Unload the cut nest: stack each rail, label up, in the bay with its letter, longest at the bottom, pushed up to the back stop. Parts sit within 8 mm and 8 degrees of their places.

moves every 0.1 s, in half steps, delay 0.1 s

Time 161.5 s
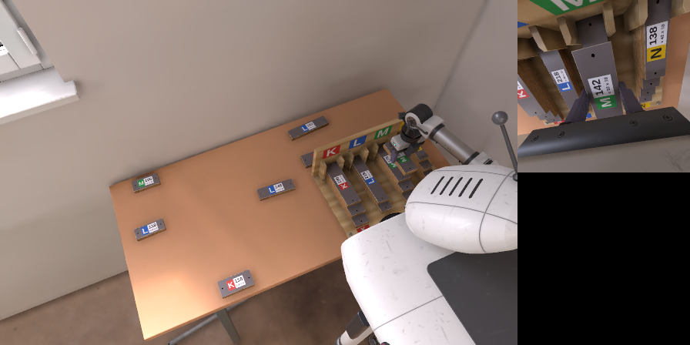C558 R621801451500600500593500537052e667746373

R488540530
R485548536
R485546536
R488536530
R492522520
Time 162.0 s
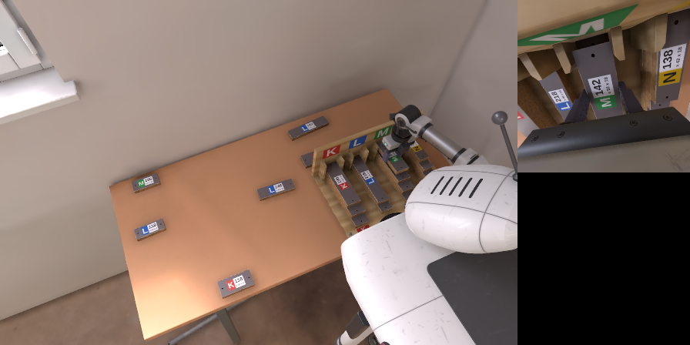C558 R618812459501600499593499537052e664751381

R496510512500500502515
hold
hold
hold
R498500502
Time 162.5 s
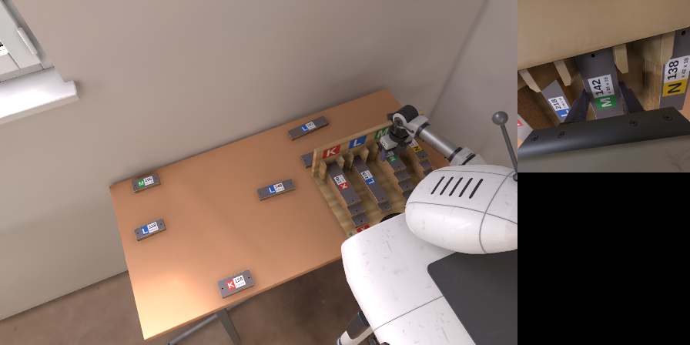C558 R617815461500600499593500537060e662753384

hold
hold
hold
R500482500502500500500
R500462500
R498448500502500500500
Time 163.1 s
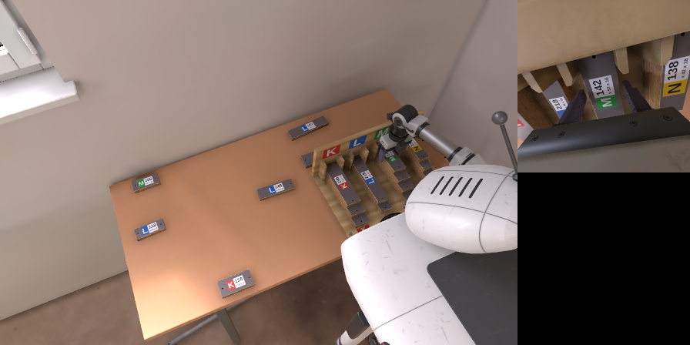C558 R617813462500600499593500537067e662752384

R496442500500502500500
R488440504500508500500
R478442506500516500508
R466438510500524500500
R456432511500530500500
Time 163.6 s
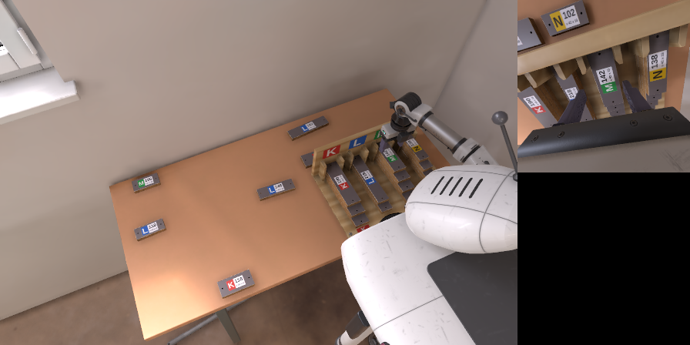C558 R613796463500600500596500528067e660742386

R452438513500534500500
R450450513500536500500e474474534
R450468513500536500500
R448482515500536500500
R448492513500536500500
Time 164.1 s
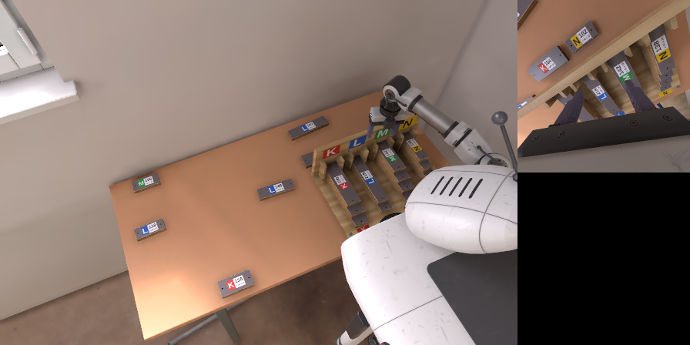C558 R601783466500600500600500499075e655735394

R448498513500536500500
R450500515500536500500
R450500515500536500500
R450500513502536500500
R450500513502536502500
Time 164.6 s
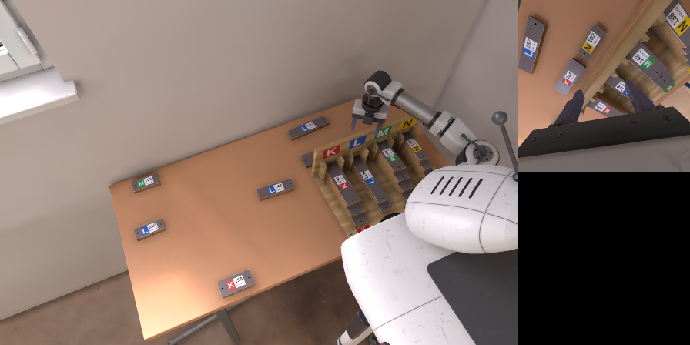C558 R587782470500600500594499466075e646732402

R448500513500536502500
R448500515500536500500
R448500515500536500500
R450500513500536500500
R450500513500536500500
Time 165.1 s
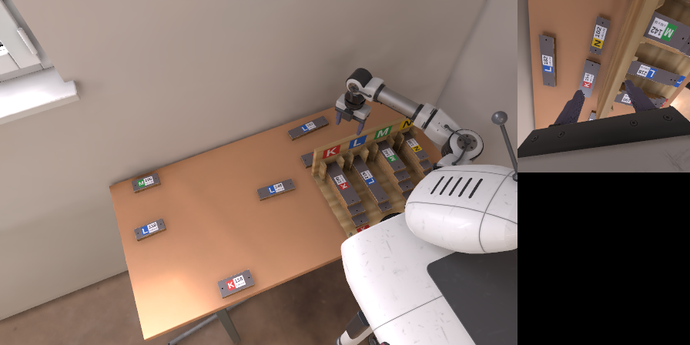C558 R573782474500600500577500436075e637730410

R448500513500536500500
R450504513502534500500e464502525
R452508513502534500500
R462514511500528502500
R472524510500520502500
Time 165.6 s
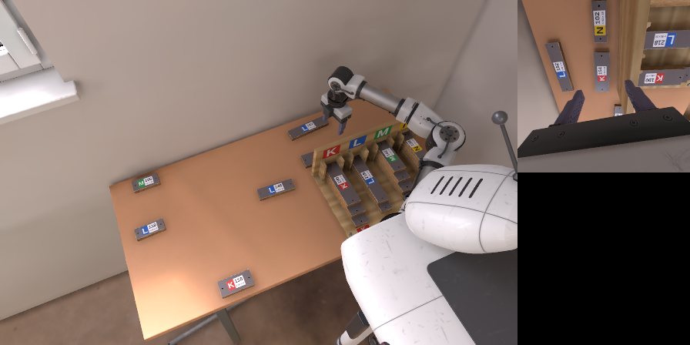C558 R559783477501600500551500414075e627729417

R480544506500514500500
R484564504500510500500
R486584506500510500500
R486598506500510500500
R488598504500508500500
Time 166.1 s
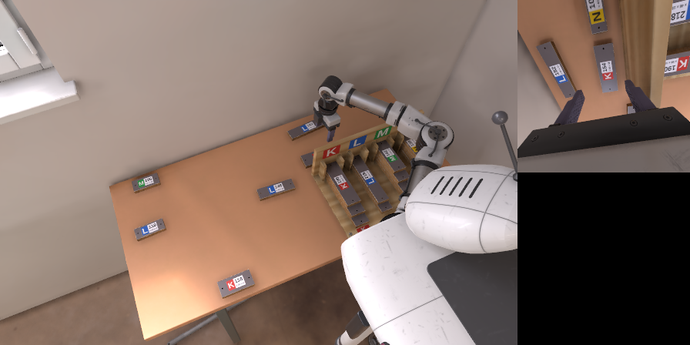C558 R553800479500600500538500407075e622738422

R492588502502506500500
R498568502
R498544500
R500520500
R500508500
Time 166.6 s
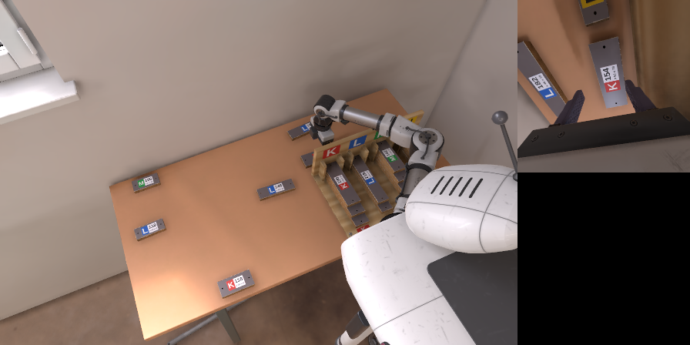C558 R551818480500600501534500406075e621745423

hold
hold
R502512494
R504528488
R504540488
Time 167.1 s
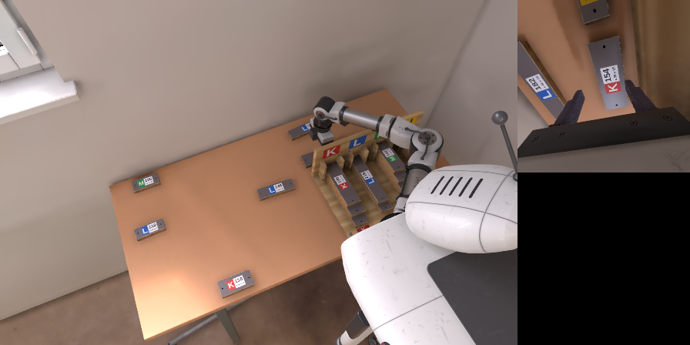C558 R551820479501600501535500406075e621746423

R502542490
R500540494
R500532500500500502460
R500518500500500502460
R502508500500500500460
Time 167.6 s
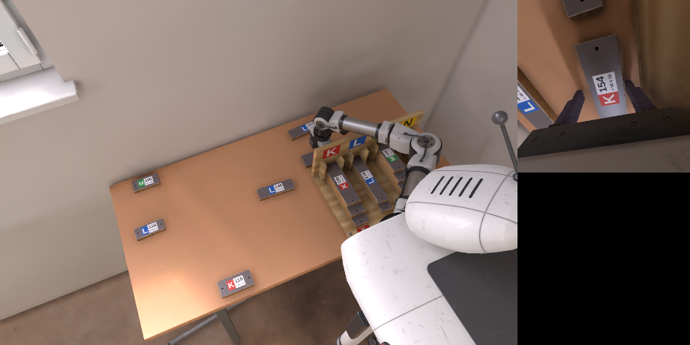C558 R552830477500600501535501406075e622751423

R500502500500500500460
R500502500500500500460
R500500500500500500490
R500500500500500500490
R500500500500500500490
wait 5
R496484506
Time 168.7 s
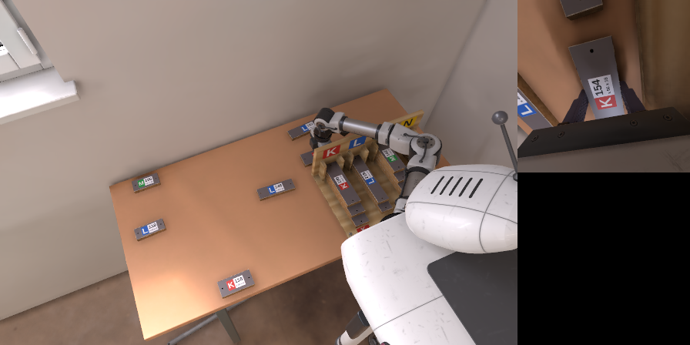C558 R552831477500600500535500406056e622751423

R494466514
R494452516
R494448516
R496444508500496500500e498482500
R500440498500494500500e502478498
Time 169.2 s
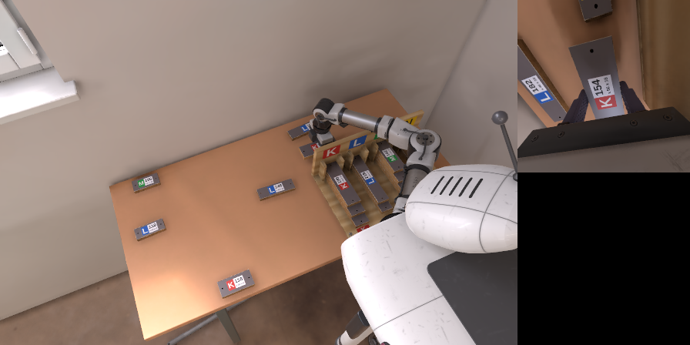C558 R551821480500600500535500406056e620747424

R504422492500492500500
R504404486500490500500
R506396484500488498500
R508396482500484498500
R508404476498478500500
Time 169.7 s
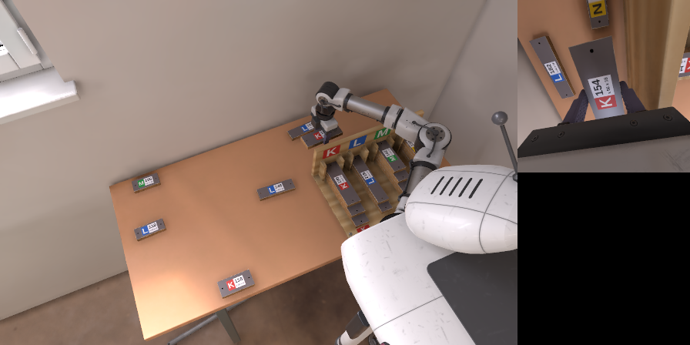C558 R552797478500600501544501410056e623736421

R512420468498474500500
R515448462500468500500
R515472460500464500500
R517488458498464500500
R519498458498464500500
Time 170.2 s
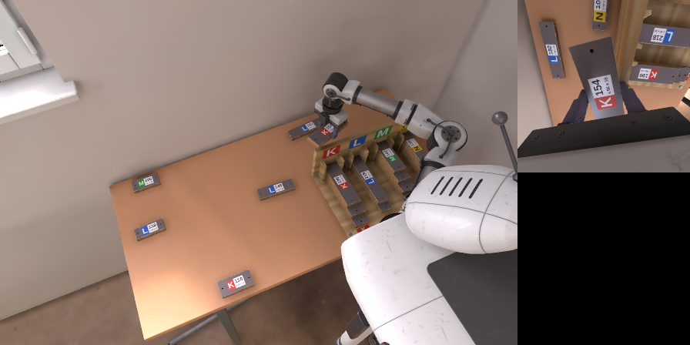C558 R555781468500600501567501426056e628728416

R517502458500462500500
R517500458500462500500
R517500458500464498500
R517500458500464498500
R515500458498464500500
